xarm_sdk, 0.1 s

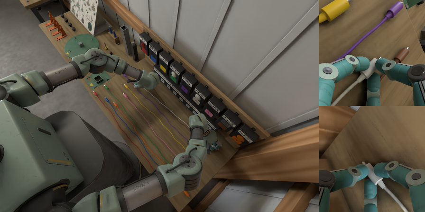R 641 -383 15, 20 -61 -77, -24 73 -64, 12, tips 0 -14 146, 13 4 145, -13 5 145. L 578 236 15, 3 65 -76, 3 76 65, 12, tips 0 14 146, 13 -4 145, -13 -5 145. Base. Camera 298 -285 894, 28 30 -91, 76 -65 2
right.set_servo_cartesian([640.8, -383.0, 14.7, -140.2, 0.0, -162.0])
right.set_gripper_position(71)
right.move_thumb(0.0, -14.2, 145.5)
right.move_index(13.3, 4.3, 145.1)
right.move_middle(-12.9, 4.6, 144.8)
left.set_servo_cartesian([578.5, 235.7, 15.1, 139.8, 0.2, 177.4])
left.set_gripper_position(70)
left.move_thumb(0.0, 14.2, 146.4)
left.move_index(13.4, -4.5, 145.4)
left.move_middle(-12.6, -4.5, 145.4)
base.move(0.0, 0.0, 0.0)

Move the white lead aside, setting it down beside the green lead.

right.set_servo_cartesian([640.0, -383.6, 12.8, -140.4, -0.1, -162.1])
right.set_gripper_position(0)
right.move_thumb(0.0, -12.2, 144.5)
right.move_index(8.4, 5.3, 144.0)
right.move_middle(-9.2, 5.4, 144.0)
left.set_servo_cartesian([578.0, 236.0, 13.5, 139.9, 0.0, 177.5])
left.set_gripper_position(0)
left.move_thumb(0.0, 11.3, 145.2)
left.move_index(8.6, -4.8, 144.1)
left.move_middle(-8.0, -4.8, 144.2)
base.move(0.1, 0.0, 0.0)
